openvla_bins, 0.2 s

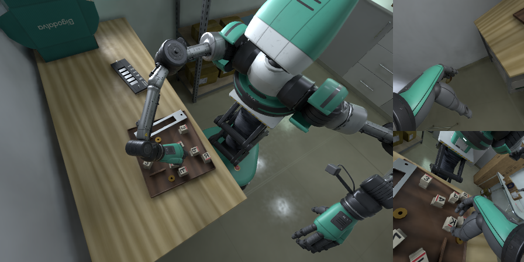R -94 110 747, -8 49 87, 94 -24 23, 37, tips 15 21 124, 23 73 125, 6 73 125, -10 40 66, -22 39 59. L 345 290 577, -10 49 87, 72 -56 40, 96, tips 15 12 123, 21 -106 124, 4 -106 125, -13 -107 122, -28 -104 102. Base. Camera 786, 9 -49 -86

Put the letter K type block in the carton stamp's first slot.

131 130 127 128 128 128 100 128 128 128 128 128 128 128 128 128 128 128 128 128 128 128 128 128 128 128 128 128 255 128 128 128 128 128 128 128 128 128 128 128 128 128 128 128 128 128 128
